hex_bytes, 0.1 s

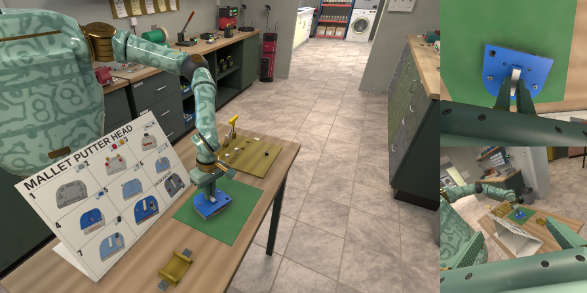R -590 190 276, 86 26 43, 40 14 -90, 110. L -44 584 583, 0 100 0, -76 0 -66, 11. Base. Camera 622, -1 56 83, 100 1 0

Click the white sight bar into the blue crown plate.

8008008008008008000007FB7FF8007FF7F9801CF4800800800
